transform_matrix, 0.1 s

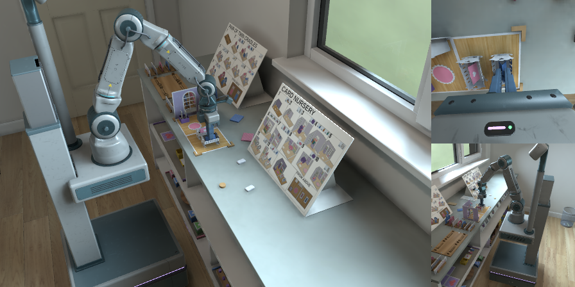R 445 -118 768, 0 0 -100, -4 -100 0, 6. Base. Camera -83 -1432 1710, 32 76 -57, 91 -42 -5
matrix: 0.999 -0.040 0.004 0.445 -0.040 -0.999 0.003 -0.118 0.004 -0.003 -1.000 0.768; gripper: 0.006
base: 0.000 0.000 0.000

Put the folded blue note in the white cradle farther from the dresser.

matrix: 0.999 -0.040 0.005 0.445 -0.040 -0.999 0.003 -0.118 0.005 -0.003 -1.000 0.769; gripper: 0.021
